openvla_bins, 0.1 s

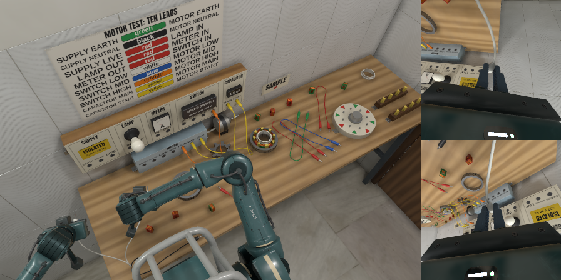R -210 182 1085, 1 -2 100, -100 2 1, 11. L -420 263 1028, -16 0 99, -96 22 -15, 12. Base. Camera 1288, -1 -56 -83

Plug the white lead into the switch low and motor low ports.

125 126 127 128 117 112 1 128 126 127 128 123 120 1 128 128 128
